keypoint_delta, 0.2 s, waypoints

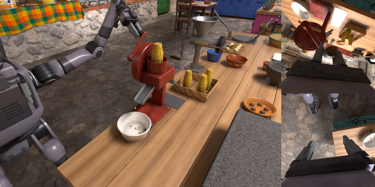R -386 315 391, 0 100 0, 61 0 79, 94. L -13 255 914, 52 67 -53, 59 17 79, 32. Camera 1445, -1 57 82, 100 1 0

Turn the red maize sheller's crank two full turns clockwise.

R498500498501501500501500500 L450450433480493474518503525
